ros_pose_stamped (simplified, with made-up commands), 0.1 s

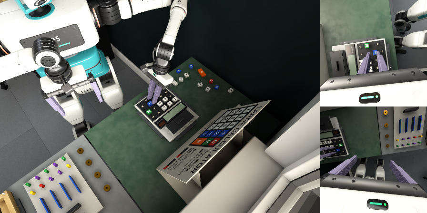R 372 8 255, 0 0 -100, 0 -100 0, 128. L 340 289 68, 10 -32 -94, -95 -30 0, 23. Base. Camera 874 121 905, -49 19 -85, 41 91 -3
right_pose: {position: {x: 0.3724, y: 0.0076, z: 0.2546}, orientation: {x: -1.000, y: 0.000, z: 0.000, w: 0.000}}
right_gripper: {position: 0.1280}
left_pose: {position: {x: 0.3403, y: 0.2886, z: 0.0681}, orientation: {x: 0.793, y: -0.584, z: 0.138, w: 0.101}}
left_gripper: {position: 0.0232}
base: {forward: 0.0000, left: 0.0000, turn_left: 0.000}

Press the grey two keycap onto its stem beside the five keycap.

right_pose: {position: {x: 0.3726, y: 0.0077, z: 0.2543}, orientation: {x: -1.000, y: 0.000, z: 0.000, w: 0.000}}
left_pose: {position: {x: 0.3602, y: 0.3214, z: 0.0703}, orientation: {x: 0.795, y: -0.586, z: 0.126, w: 0.091}}
left_gripper: {position: 0.0352}
